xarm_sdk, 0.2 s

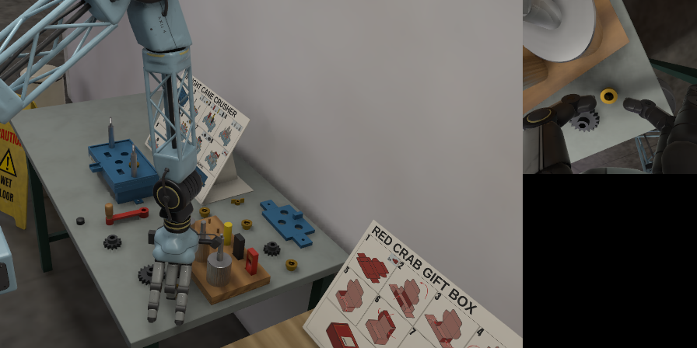R 535 22 35, 0 0 -100, -59 -81 0, 42, tips 0 -34 158, 30 125 157, 0 31 160, -30 124 157. Base. Camera 86 -879 973, 51 69 -52, 83 -54 10
arm.set_servo_cartesian([535.3, 21.7, 35.4, -179.9, -0.3, -36.0])
arm.set_gripper_position(232)
arm.move_thumb(0.0, -33.6, 158.2)
arm.move_index(30.3, 124.8, 156.9)
arm.move_middle(0.0, 31.4, 160.3)
arm.move_ring(-30.3, 124.3, 156.9)
base.move(0.0, 0.0, 0.0)

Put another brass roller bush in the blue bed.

arm.set_servo_cartesian([535.6, 21.8, 31.9, -179.9, -0.5, -36.0])
arm.set_gripper_position(235)
arm.move_thumb(0.0, -33.4, 158.3)
arm.move_index(30.3, 124.9, 157.1)
arm.move_middle(0.0, 31.5, 160.2)
arm.move_ring(-30.3, 124.1, 157.2)
base.move(0.1, 0.0, 0.0)
